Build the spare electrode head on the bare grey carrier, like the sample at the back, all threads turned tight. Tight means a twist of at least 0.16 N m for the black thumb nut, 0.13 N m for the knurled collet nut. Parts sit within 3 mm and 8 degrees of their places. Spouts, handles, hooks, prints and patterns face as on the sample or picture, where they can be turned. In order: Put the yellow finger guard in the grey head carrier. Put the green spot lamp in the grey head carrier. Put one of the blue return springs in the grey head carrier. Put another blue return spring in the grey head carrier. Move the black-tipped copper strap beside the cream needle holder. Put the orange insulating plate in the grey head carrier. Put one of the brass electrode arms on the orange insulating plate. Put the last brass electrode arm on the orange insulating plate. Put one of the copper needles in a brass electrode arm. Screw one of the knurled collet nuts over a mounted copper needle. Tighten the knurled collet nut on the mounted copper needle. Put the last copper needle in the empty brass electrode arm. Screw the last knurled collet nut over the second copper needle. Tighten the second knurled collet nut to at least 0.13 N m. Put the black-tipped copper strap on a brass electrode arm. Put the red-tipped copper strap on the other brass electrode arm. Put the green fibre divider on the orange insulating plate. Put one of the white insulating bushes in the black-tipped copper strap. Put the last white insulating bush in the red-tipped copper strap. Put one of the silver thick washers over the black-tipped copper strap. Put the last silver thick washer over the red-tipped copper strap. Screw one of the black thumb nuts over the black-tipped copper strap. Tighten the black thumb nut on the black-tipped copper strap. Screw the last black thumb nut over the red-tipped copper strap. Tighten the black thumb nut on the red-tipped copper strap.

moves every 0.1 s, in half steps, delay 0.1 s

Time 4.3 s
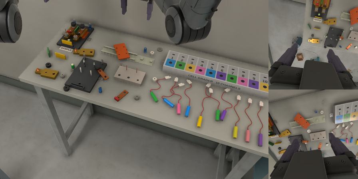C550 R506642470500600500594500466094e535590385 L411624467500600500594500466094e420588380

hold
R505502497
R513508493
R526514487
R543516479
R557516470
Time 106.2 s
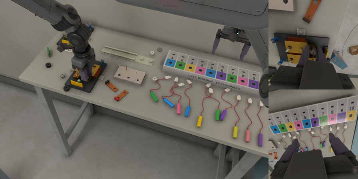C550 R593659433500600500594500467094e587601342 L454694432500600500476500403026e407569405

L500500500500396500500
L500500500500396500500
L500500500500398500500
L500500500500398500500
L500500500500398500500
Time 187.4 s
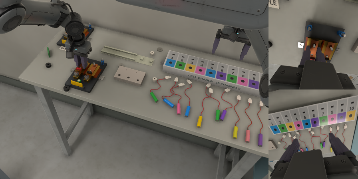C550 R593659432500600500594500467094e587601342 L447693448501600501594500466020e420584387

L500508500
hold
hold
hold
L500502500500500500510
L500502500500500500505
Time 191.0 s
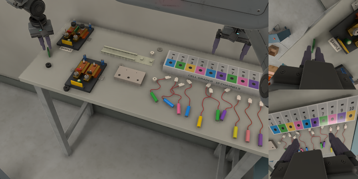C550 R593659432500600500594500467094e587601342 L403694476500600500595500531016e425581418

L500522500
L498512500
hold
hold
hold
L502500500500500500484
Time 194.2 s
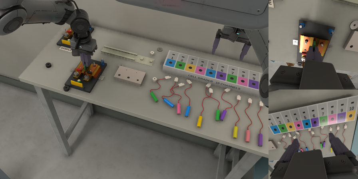C550 R593659432500600500594500467094e587601342 L453689447500600500594500467005e421584386

hold
L500506500
L500512500500500502500
L500510500
hold
hold
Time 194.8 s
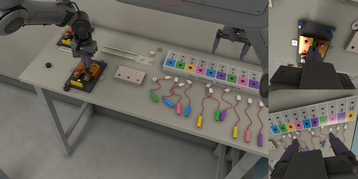C550 R593659432500600500594500467094e587601342 L453691447499600500594501467005e421585386

hold
hold
L500506500506500497500
L500510500511500494500
L499506496509502496500
L499502496502502500500
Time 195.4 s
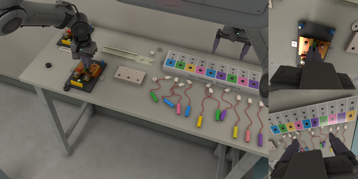C550 R593659432500600500594500467094e587601342 L453692446502600505594500467005e420583384

L500504498493500503500
L500504500487498505500
hold
hold
hold
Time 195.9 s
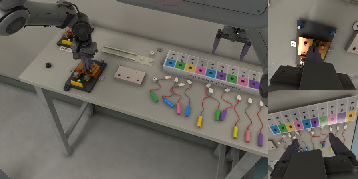C550 R593659433500600500594500467094e587601342 L453693446500600500594500467005e422585386

hold
L500502500
L500506502
hold
hold
hold
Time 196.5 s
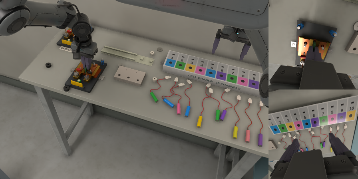C550 R593659432500600500594500467094e587601342 L453693447500600500594500467005e422585387

L500502500498500500515
hold
hold
hold
hold
hold
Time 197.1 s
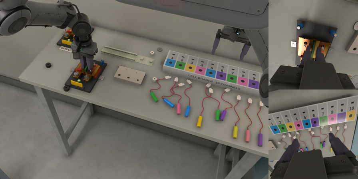C550 R593659432500600500594500467094e587601342 L453694447500600499594500467020e423586387

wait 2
L500496500
L500490500
L498484500
L498482500
L500486500
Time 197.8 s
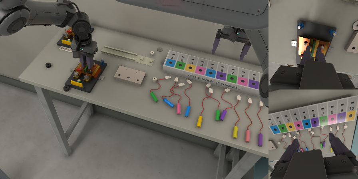C550 R593659432500600500594500467094e587601342 L453691447500600499594500467020e422585386

hold
hold
hold
L510484498500508500508
L524470495502518500500
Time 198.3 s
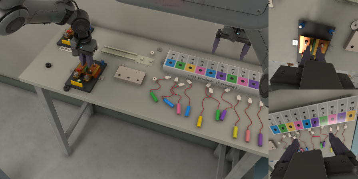C550 R593659432500600500594500467094e587601342 L454688446500600499593500464020e421584386

L546476493502526500500
L565490489500532500500
L575500489500534500500
L575502487500534500500
L575504487500534500500
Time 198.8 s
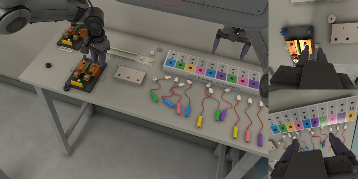C550 R593659432500600500594500467094e587601342 L469685444499600500581500441028e422585388

L575504487500536500500
L575504487500536500500
L573506490500534500500
L575506489500534498500
L575506487500534498500
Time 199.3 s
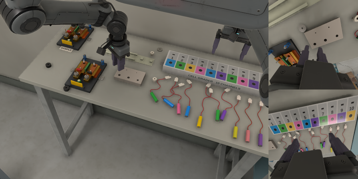C550 R593659432500600500594500467094e587601342 L492687440500600500554500416028e432591396

L573506488500534500500
L573504488500536500500
L575504487500536500500
L575506487500534500500
L575506487500534498500
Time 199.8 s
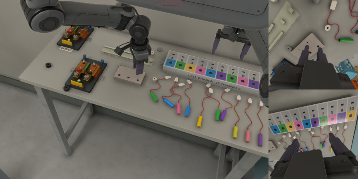C550 R593659432500600500594500467094e587601342 L513688437500600500523500403028e443595403

L571504488500534500500
L561504490500528500500
L547504493500518500500
L526502495500510500500
hold
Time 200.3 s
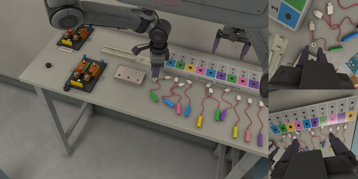C550 R594659432500600500594500467094e587601342 L527690435500600501500501400028e454597409

hold
hold
L500524500
L498548498
L498544498
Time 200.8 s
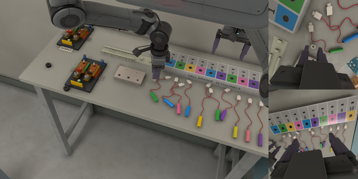C550 R593659432500600500594500467094e587601342 L527693434500600500500500400028e454597409

L500530500500498498500
hold
L500504500
hold
hold
L500500500500500500485
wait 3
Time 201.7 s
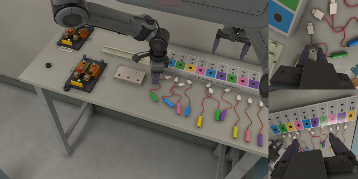C550 R593659432500600500594500467094e587601342 L527699434500600500501500400028e456597411

hold
hold
hold
hold
L500482500
L494464501
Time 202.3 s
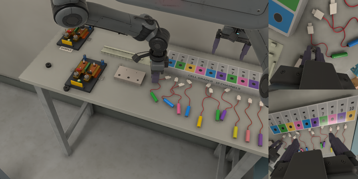C550 R593659432500600500594500467094e587601342 L527697434501600500501500400017e456597411

L467456507
L436458515
L412468519
L403480523
L401486523
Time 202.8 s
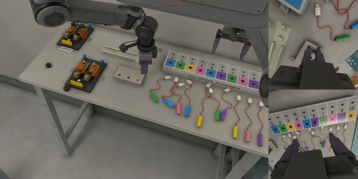C550 R593659432500600500594500467094e587601342 L509688438501600500501500400017e440593408

L398486522
L398486522
L400486521
L401486523
L400488521
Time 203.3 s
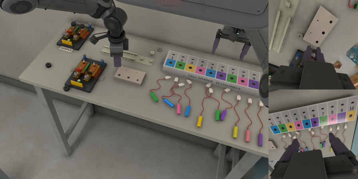C550 R593659432500600500594500467094e587601342 L481684444501600500501500400017e421581408

L402490521
L410496520
L436506515
L465514509
L486512503
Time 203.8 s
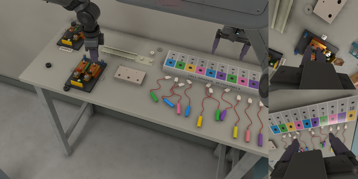C550 R593659432500600500594500467094e587601342 L461684449501600500501500400017e411572408

hold
hold
hold
L502508500500500498500
L502512500498500498500
L502508500498500498500
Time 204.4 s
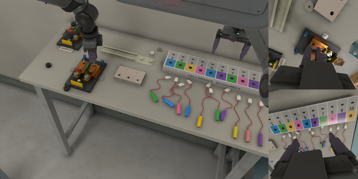C550 R593659432500600500594500467094e587601342 L461686449501600500501500400017e412573408

hold
hold
L500516500
L500530500502500502500
L500528500
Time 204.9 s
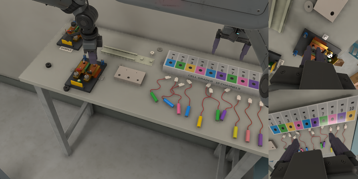C550 R593659433500600500594500467094e587601342 L461689449502600499501499400017e413575408

L500520500
L500510500
hold
hold
L500506500
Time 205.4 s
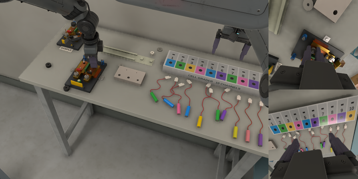C550 R593659432500600500594500467094e587601342 L461692449501600500501500400016e415576408

L500510500
hold
L500502500
hold
hold
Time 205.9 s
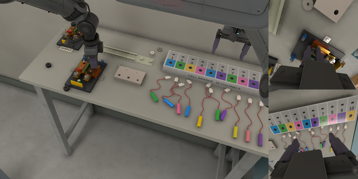C550 R593659432500600500594500467094e587601342 L461694449501600500501500400016e415577408

L500500500500500500510
L500500500500500500506
hold
hold
hold
hold
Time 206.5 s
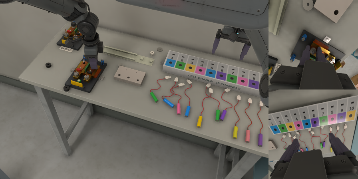C550 R593659432500600500594500467094e587601342 L461694449501600500501500400022e415577408

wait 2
L500498498
L500482500
L505466503
L529462515500504500500
L562468527500506500500
L587484536500506500500
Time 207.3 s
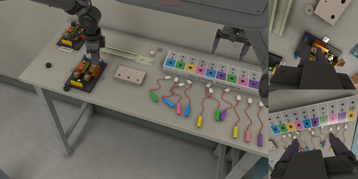C550 R593659432500600500594500467094e587601342 L467686452501600500499500400022e416577410

L593500539500506500500
L595506539500508500500
L596506540500508502500
L596508540500508502500
L596508540500508500500
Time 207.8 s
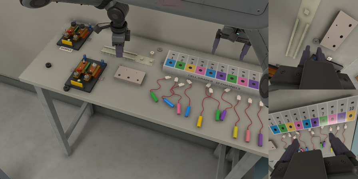C550 R593659432500600500594500467094e587601342 L494687463500600500492500400022e437587420

L594506541500506500500
L594506541500506500500
L594506541500508500500
L591506537500508500500
L573504531
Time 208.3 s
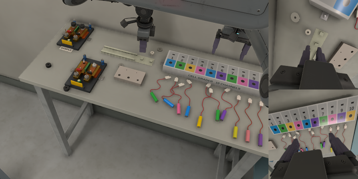C550 R593659432500600500594500467094e587601342 L520689474500600500485500401022e462590431

L549504519500502500500
L522502510
hold
hold
hold
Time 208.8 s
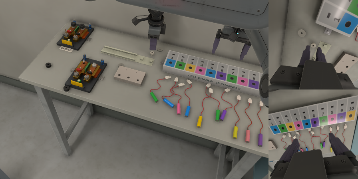C550 R593659432500600500594500467094e587601342 L527689477500600500484500401022e470588434

L500514500500502500506
L500530498
L500536498
L500536500
L500528502
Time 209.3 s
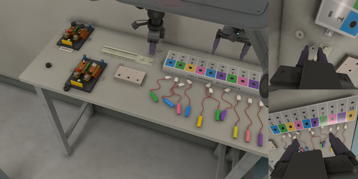C550 R593659432500600500594500467094e587601342 L526697477500600499483499402028e474588434

L500516500
hold
L498502500
hold
hold
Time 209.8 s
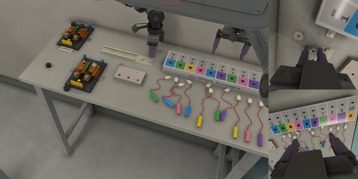C550 R593659432500600500594500467094e587601342 L526699477500600500483500402028e476588434

L500500500500500500485
L500500500
hold
hold
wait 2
L500482500
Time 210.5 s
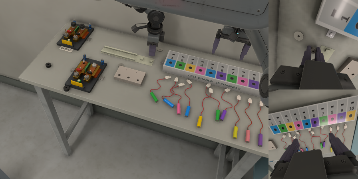C550 R593659432500600500594500467094e587601342 L526699477500600500483500402016e476588434

L496464499
L466458490
L435458480
L411468473
L402482470500500500500
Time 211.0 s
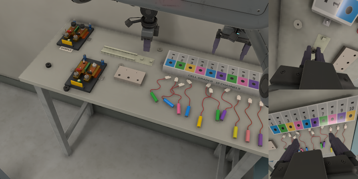C550 R593659432500600500594500467094e587601342 L514689473500600500483500401016e457589430

L398488469
L398488469
L400488469
L400488469
L400486469
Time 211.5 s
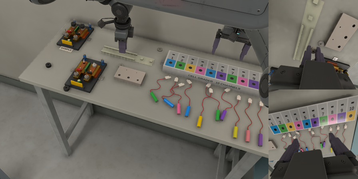C550 R593659432500600500594500467094e587601342 L486685464500600500483500401016e432584421

L401488470
L401490470
L401490470
L402494470
L411502471
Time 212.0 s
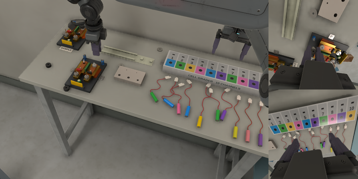C550 R593659433500600500594500467094e587601342 L458682456500600500483500401016e411571413

L437510480
L466514490
L487510496
L496504499
hold
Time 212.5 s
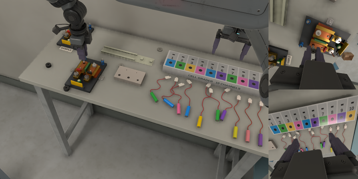C550 R593659432500600500594500467094e587601342 L449684453500600500483500401016e407567411

hold
L500508500
L500514500500500502500
hold
hold
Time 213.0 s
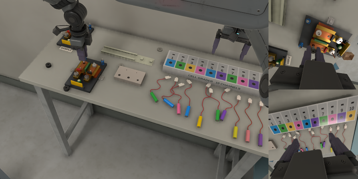C550 R593659432500600500594500467094e587601342 L449686453499600500483500401016e408568411

hold
L500516500500500498500
L500530500
L502528500
L500520500
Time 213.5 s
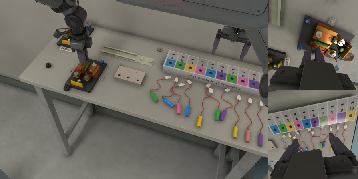C550 R593659432500600500594500467094e587601342 L449691453500600500483500401016e411571411

L500510500
hold
L500500500
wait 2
L500506500
L500510500
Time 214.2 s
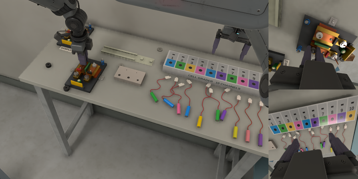C550 R593659432500600500594500467094e587601342 L449692453500600500483500401016e412572411

hold
hold
hold
L500500500498500500506
hold
hold
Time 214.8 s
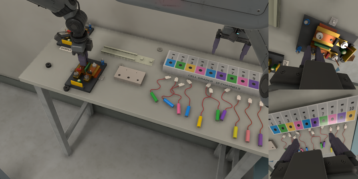C550 R593659432500600500594500467094e587601342 L449694453500600499483499401016e412572411

hold
hold
hold
L500494500
L500480500
L498478500
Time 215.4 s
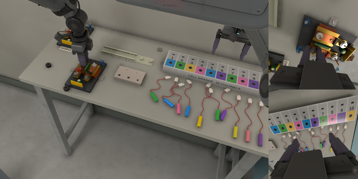C550 R593659432500600500594500467094e587601342 L449692453500600499483499401022e412572411

hold
hold
L502500500
hold
L504490501500492500516
L511474502500476500500
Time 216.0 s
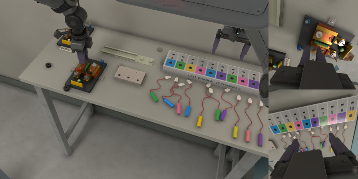C550 R593659432500600500594500467094e587601342 L449690453500600499483499401022e410570411

L525472503502454500500
L548484505502434500500
L562494506500422500500
L567498509500416500500
L565500510500416500500
